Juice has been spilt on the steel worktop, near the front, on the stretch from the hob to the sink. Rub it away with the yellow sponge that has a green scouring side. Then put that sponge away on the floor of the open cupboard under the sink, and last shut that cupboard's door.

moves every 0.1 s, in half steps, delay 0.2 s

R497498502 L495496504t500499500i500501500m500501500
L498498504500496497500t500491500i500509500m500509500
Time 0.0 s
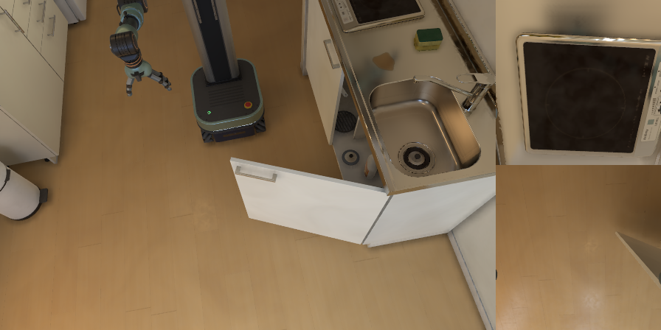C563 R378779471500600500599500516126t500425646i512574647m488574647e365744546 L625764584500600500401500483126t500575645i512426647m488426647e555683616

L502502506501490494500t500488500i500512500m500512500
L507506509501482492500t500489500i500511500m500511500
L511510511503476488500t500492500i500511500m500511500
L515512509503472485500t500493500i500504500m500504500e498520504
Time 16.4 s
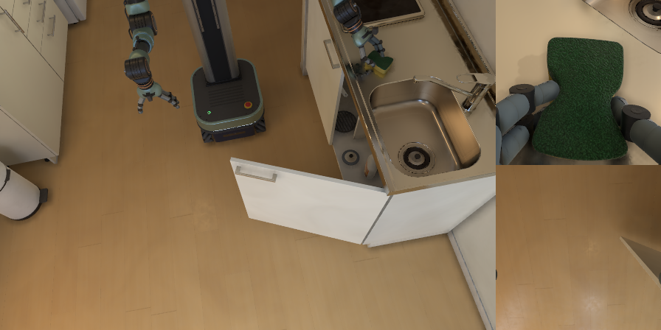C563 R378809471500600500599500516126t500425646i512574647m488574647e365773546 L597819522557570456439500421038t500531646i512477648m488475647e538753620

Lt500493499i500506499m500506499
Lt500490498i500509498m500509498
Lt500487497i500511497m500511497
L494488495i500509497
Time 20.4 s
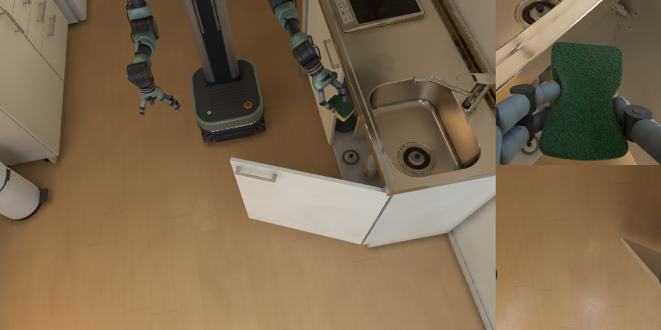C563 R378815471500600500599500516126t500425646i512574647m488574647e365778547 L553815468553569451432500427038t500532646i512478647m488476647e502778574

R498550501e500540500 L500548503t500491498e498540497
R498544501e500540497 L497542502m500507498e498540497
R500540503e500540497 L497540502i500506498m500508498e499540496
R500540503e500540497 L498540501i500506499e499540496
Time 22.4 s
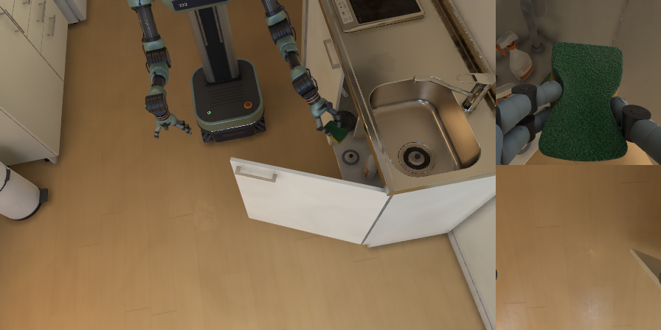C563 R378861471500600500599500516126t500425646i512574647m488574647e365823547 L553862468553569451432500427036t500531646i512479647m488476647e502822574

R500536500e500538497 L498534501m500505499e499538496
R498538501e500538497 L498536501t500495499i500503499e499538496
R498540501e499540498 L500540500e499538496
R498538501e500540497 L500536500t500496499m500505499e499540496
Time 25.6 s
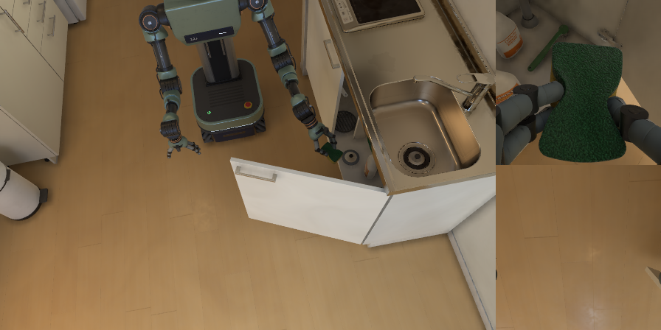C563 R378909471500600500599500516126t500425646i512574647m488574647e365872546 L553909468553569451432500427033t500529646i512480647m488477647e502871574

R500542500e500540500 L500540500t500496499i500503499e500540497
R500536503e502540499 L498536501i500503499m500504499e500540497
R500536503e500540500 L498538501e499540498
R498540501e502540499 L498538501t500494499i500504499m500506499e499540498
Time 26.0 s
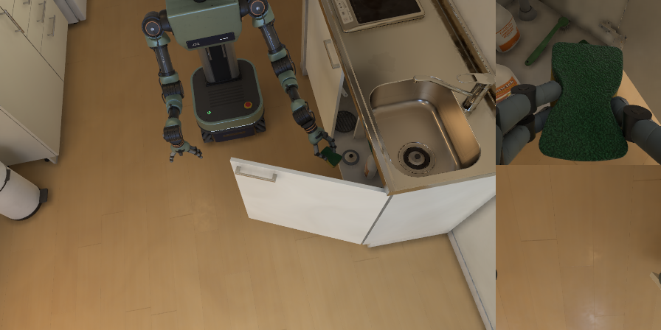C563 R378919471500600500599500516126t500425646i512574647m488574647e365881547 L553919468553569451432500427037t500532646i512478647m488476647e502880574

R500542500e500540497 L500540500t500493499i500505499e500540497
R500538500e500540497 L500538500t500492499e500540497
R500538500e502540499 L498538501e500540497
R498538501e500540500 L500536503t500493499m500506498e499540498
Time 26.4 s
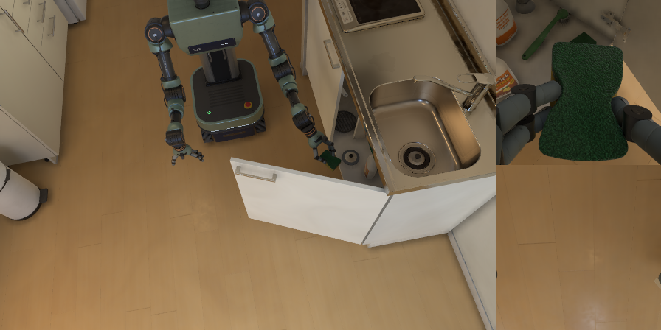C563 R378929471500600500599500517126t500425646i512574647m488574647e365890547 L553929468553569451432500427037t500532646i512479647m488476648e502889574

R500538503e500540500 L500538503t500494499i500504499e499540498
R500536503e502540499 L500536500t500495499e500538497
R500540500e502538499 L500538500m500505499e499538496
R500540500e499540498 L498538501e499540498
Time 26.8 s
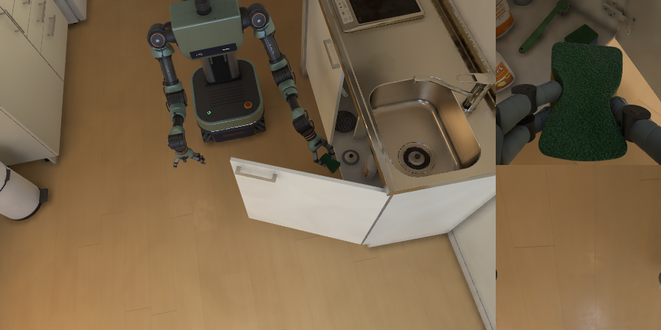C563 R378937471500600500599500517126t500425646i512574647m488574647e365899547 L553937468553569451432500427036t500531646i512479647m488476647e502898574

R500540500e500542497 L498538501t500495499i500503499e499542498
R498540501e500542500 L498540501m500505499e499542498
R498540501e500540500 L500540500e500540497
R498538501e500540500 L500538500t500495499e500540497
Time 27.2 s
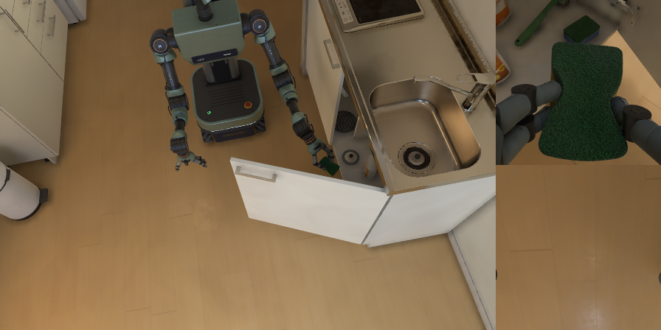C563 R378946471500600500599500516126t500425646i512574647m488574647e365908547 L553946468553569451432500427037t500531646i512478647m488476647e502907574

R500536500e500538497 L500534500e500540497
R500540500e502540499 L500538503e499542498
R501538502e502540499 L500538503t500494499i500504499e499540498
R500538503e500540500 L500538500e499538498
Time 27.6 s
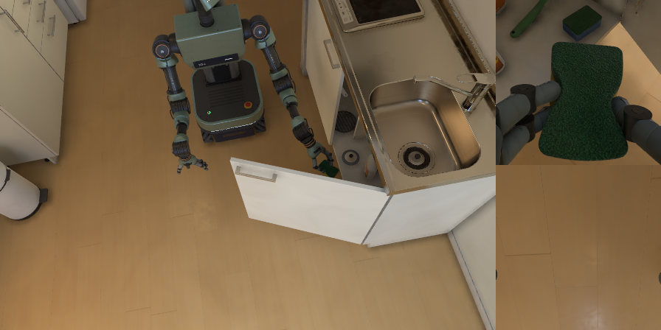C563 R378955471500600500599500516126t500425646i512574647m488574647e365917547 L553955468553569451432500427038t500532646i512478647m488476648e502916573

R498538501e500540500 L500536500t500493499i500505499e500538497
R500540500e499540498 L498538501e499540498
R500538500e500540497 L498538501e499540498
R500538500e502540499 L500538500e499540498
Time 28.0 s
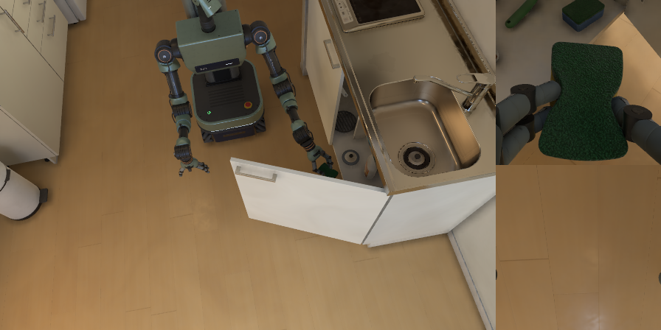C563 R378964471500600500599500516126t500425646i512574647m488574647e365925547 L553964468553569451432500427038t500532646i512478647m488476648e502925573

R500540500e500540500 L500538500t500494499i500504499e500540497
R500538500e500540500 L500536500t500495499e499540498
R498538501e500540500 L500538503i500503499e499540498
R498538501e500540500 L500538503e500540500
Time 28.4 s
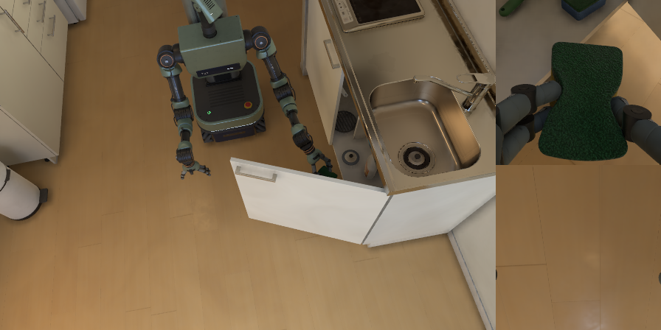C563 R378973471500600500599500516126t500425646i512574647m488574647e365934547 L553973468553569451432500427037t500531646i512478647m488476648e502933573

R500536500e500538500 L500536500e500538497
R500536500e502540499 L500536500i500504499e500540497
R500534500e502540499 L500534500t500494499e500540497
R500530500e500540497 L498530501e502540499
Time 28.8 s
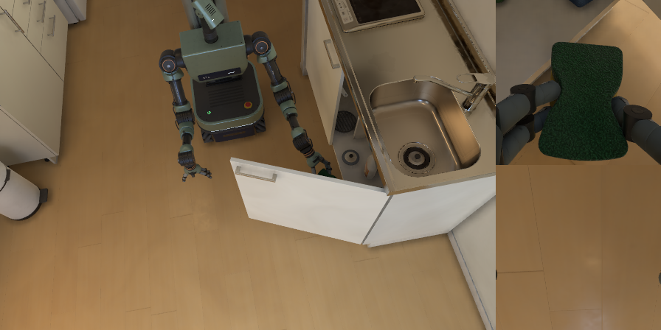C563 R378982471500600500599500517126t500425646i512574647m488574647e365943547 L553982468553569451432500427038t500532646i512478647m488476648e502942574

R500526500e500536497 L500524500e502536499
R500520500e502526499 L500518500e502526499
R500512500e500514500 L500508500e499512498
hold
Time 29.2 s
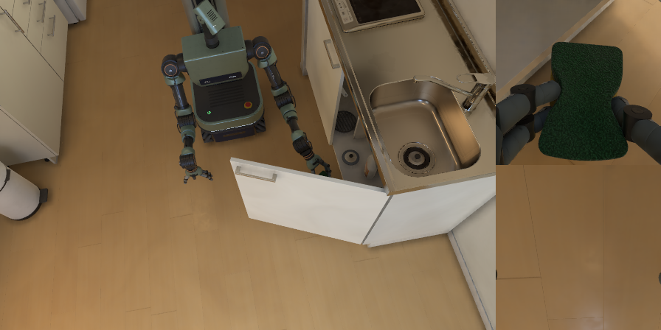C563 R378988471500600500599500516126t500425646i512574647m488574647e365951546 L553988468553569451432500427038t500532646i512478647m488475648e502951574

hold
R500500503
hold
hold
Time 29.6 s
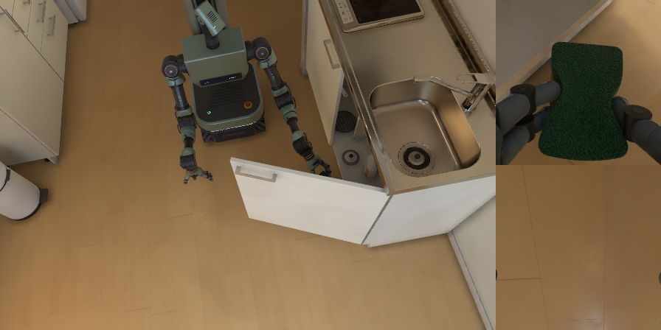C563 R378989471500600500599500516126t500425646i512574647m488574647e365953546 L553989468553569451432500427038t500532646i512478647m488475648e502953573

L521506501
L546512500502502499500
L570516502503504500500
L583516506
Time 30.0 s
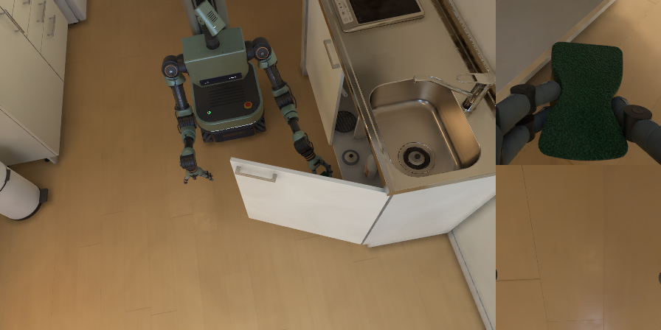C563 R378989471500600500599500516126t500425646i512574647m488574647e365953546 L556990468553569451432500427038t500532646i512478647m488475648e503952573

L591514513
L592510514
L588508518
L580508521497498500500
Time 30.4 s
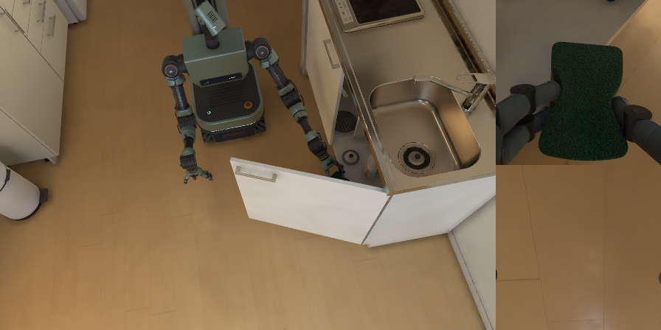C563 R378989471500600500599500516126t500425646i512574647m488574647e365953546 L574994470552570451430501428038t500532646i512478647m488475648e512946571

L565514518497496500500
L555520515
L534522511
L522522508
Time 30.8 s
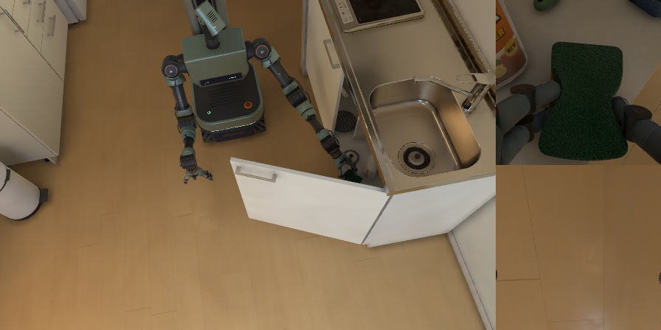C563 R378989471500600500599500516126t500425646i512574647m488574647e365953546 L591997473552570451432500427038t500532646i512478647m488475648e519940569

L510520503
L501514502
L498506501
hold
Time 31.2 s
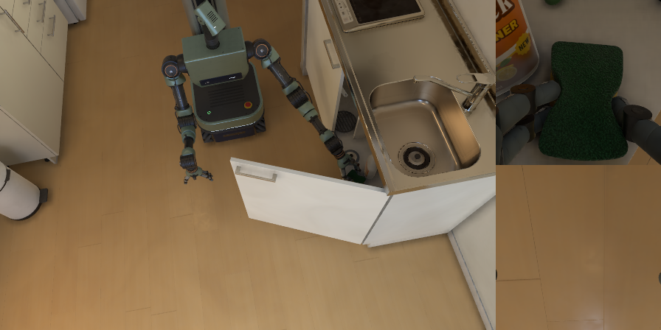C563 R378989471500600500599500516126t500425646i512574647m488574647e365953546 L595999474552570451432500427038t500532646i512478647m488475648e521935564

hold
hold
R510496487496496495500 Lt500496499i500502499m500503499
R522492470493490491500 Lt500504500i500491500m500493500
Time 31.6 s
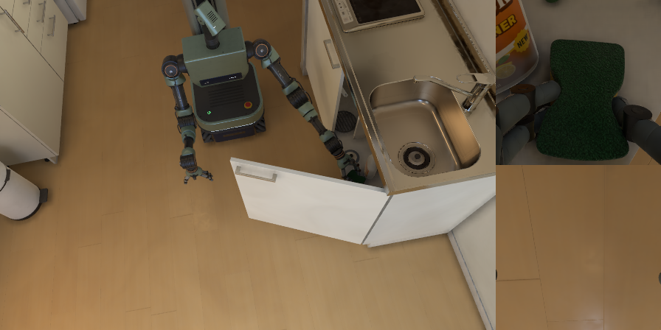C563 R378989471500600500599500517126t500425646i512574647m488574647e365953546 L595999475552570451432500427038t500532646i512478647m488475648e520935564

R536486455487484487500 Lt500514500i500479500m500481500
R544480446482480483500 Lt500515499i500477499m500479499
R551474438480480480500 Lt500513499i500480498m500482498
R554470436478480479500 Lt500507500i500491499m500491499
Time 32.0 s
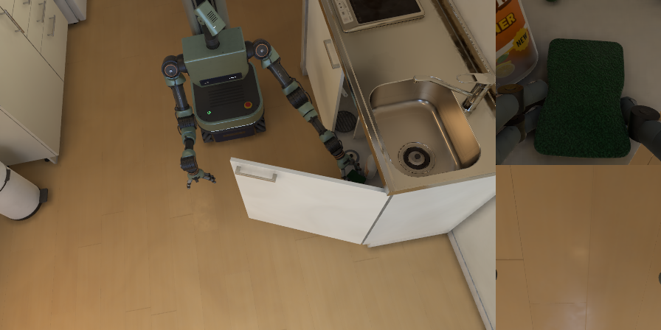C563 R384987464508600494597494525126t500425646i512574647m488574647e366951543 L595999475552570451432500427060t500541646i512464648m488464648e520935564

R557466436477478477500 Lt500502500
R560460433476478478500 L501494502m500501500
R558454437474482480500 L500484503t500499500m500501500
R557450440474482480500 L498472504
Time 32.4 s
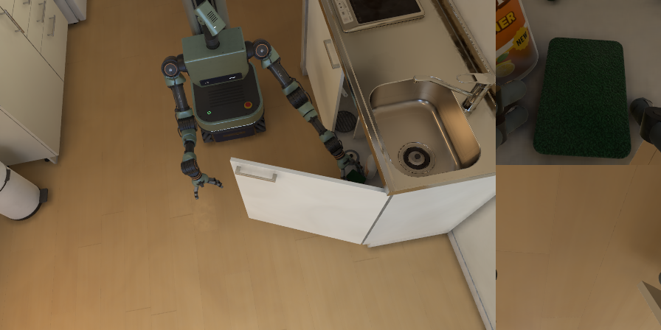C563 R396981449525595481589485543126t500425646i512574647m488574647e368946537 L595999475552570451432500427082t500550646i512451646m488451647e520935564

R557446440473482478500 L494462505
R557440440473484478500 L485456504
R557434440473486478500 L468448505
R556428441470488478500 L451444502499502498500
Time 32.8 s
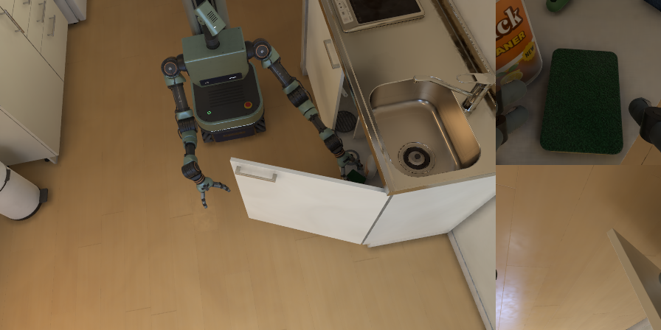C563 R410970435543585468580482557126t500425646i512574647m488574647e370940531 L594998475552570451432500427081t500549646i512451646m488452647e521937568

R551426445471490479500 L440442504
R550422446471490479500 L430438504500502497500
R544420448471492479500 L425430505499502496500
R540416451470496481500 L427422504498500497500
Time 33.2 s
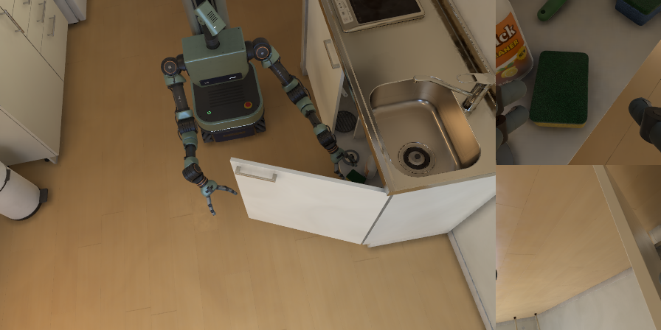C563 R422954422558569457571483568126t500425646i512574647m488574647e373932525 L583986476553569450431501428081t500549646i512451646m488452647e521944577

R537412453470498481500 L440414498495500496500
R534410453470498481500 L455406492494502495500
R531408455471502479500 L466400486495502494500
R541394455473506478500 L473394485495500494500
